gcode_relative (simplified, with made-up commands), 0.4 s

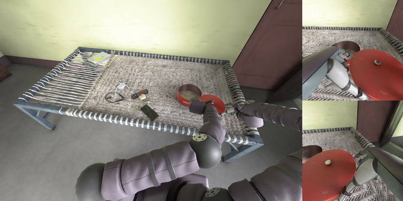R 647 -406 533, 33 46 -82, 83 -56 2, 85, tips 15 -27 135, 15 110 141, 7 35 80, -9 32 70, -22 32 63. L 663 -256 534, 23 -53 -82, -93 -37 -2, 82, tips 16 25 136, 15 -109 140, 6 -35 80, -9 -32 70, -22 -32 62. Camera 48 11 1265, 63 12 -77, 18 -98 0

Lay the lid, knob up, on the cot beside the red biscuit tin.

T1 G91 G1 X-2.9 Y-3.9 Z-51.0 A0.0 B0.0 C0.0 S79.6
T1 M100 (thumb) 0.0 2.4 2.2
T2 G91 G1 X-2.7 Y-4.1 Z-51.7 A0.0 B0.0 C0.0 S67.1
T2 M100 (thumb) 0.5 -1.6 0.9
